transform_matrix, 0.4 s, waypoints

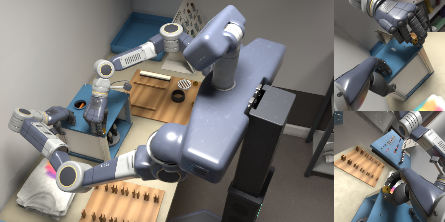R 462 63 1028, 0 3 -100, -21 98 3, 18, tips 15 28 124, 24 61 125, 6 60 125, -10 43 56, -22 41 51. L 601 104 1006, -1 -22 -98, 7 97 -22, 34, tips 15 -22 124, 21 -71 125, 4 -72 125, -12 -72 121, -27 -73 109. Base. Camera -188 720 2055, 34 -61 -72, -87 -48 0
right matrix: -0.977 -0.213 -0.004 0.462 -0.213 0.977 0.026 0.063 -0.002 0.027 -1.000 1.028; gripper: 0.018; thumb: 0.015 0.028 0.124; index: 0.024 0.061 0.125; middle: 0.006 0.060 0.125; ring: -0.010 0.043 0.056; little: -0.022 0.041 0.051
left matrix: -0.997 0.071 -0.006 0.601 0.071 0.973 -0.219 0.104 -0.010 -0.218 -0.976 1.006; gripper: 0.034; thumb: 0.015 -0.022 0.124; index: 0.021 -0.071 0.125; middle: 0.004 -0.072 0.125; ring: -0.012 -0.072 0.121; little: -0.027 -0.073 0.109
base: 0.000 0.000 0.000

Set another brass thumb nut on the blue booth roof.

right matrix: -0.977 -0.213 -0.005 0.462 -0.213 0.977 0.026 0.064 -0.001 0.026 -1.000 1.026; gripper: 0.003; thumb: 0.017 0.036 0.122; index: 0.023 0.056 0.124; middle: 0.006 0.058 0.124; little: -0.021 0.041 0.051
left matrix: -0.997 0.070 -0.012 0.600 0.071 0.976 -0.206 0.105 -0.003 -0.206 -0.978 1.001; index: 0.022 -0.071 0.124; middle: 0.004 -0.072 0.126
